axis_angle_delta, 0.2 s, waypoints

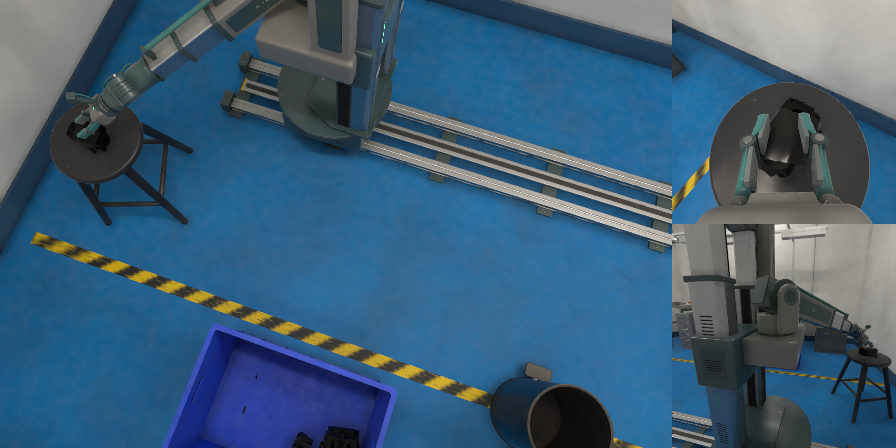R 610 552 531, 68 47 -56, 57 -82 0, 38. Base. Camera -330 910 1807, 9 -24 -97, -94 -33 -1

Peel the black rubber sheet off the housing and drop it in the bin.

position: 0.0 0.0 -0.8
